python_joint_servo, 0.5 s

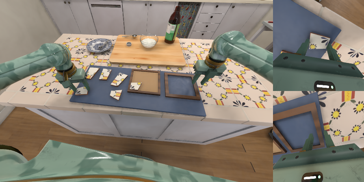R joints 82 40 -78 85 115 -112 77, 541 -241 958, 0 0 -100, 6 -100 0, 36. L joints 50 70 -51 115 111 -111 -87, 403 363 931, 0 0 -100, -29 96 0, 59. Torso joints 342. Base. Head 11 54. Camera 136 13 1368, 57 11 -81, 18 -98 0
right.servo_j([1.432, 0.695, -1.353, 1.483, 2.013, -1.961, 1.341])
right.gripper.move(0.036)
left.servo_j([0.879, 1.220, -0.892, 2.012, 1.933, -1.937, -1.521])
left.gripper.move(0.059)
torso.move(0.342)
base.move(0.000, 0.000, 0.000)
head.move(0.185, 0.951)

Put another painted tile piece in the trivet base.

left.servo_j([0.949, 1.233, -0.893, 2.033, 2.024, -2.011, -1.460])
left.gripper.move(0.044)
head.move(0.183, 0.950)
